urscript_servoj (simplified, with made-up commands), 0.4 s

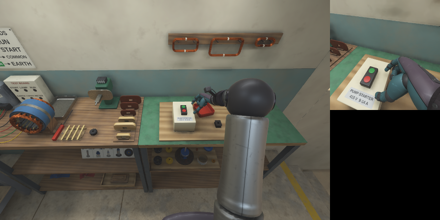R joints 5 43 -11 83 -106 -46 125, 676 25 143, -4 55 -83, 100 8 1, 43, tips 15 6 125, 15 86 125, 6 44 74, -10 41 66, -21 39 60. Torso joints 660. Camera 25 158 730, 72 4 -69, 6 -100 0
servoj([0.0827, 0.7561, -0.1990, 1.4507, -1.8563, -0.8001, 2.1762])
rq_move(139)
set_thumb([0.015, 0.006, 0.125])
set_index([0.015, 0.086, 0.125])
set_middle([0.006, 0.044, 0.074])
set_ring([-0.010, 0.041, 0.066])
set_little([-0.021, 0.039, 0.060])
set_torso([0.660])

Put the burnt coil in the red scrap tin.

servoj([0.2457, 0.8388, -0.2355, 1.4019, -1.8950, -0.8678, 2.0150])
rq_move(157)
set_thumb([0.015, 0.013, 0.125])
set_index([0.015, 0.078, 0.125])
set_middle([0.006, 0.044, 0.072])
set_ring([-0.010, 0.041, 0.065])
set_little([-0.021, 0.040, 0.058])
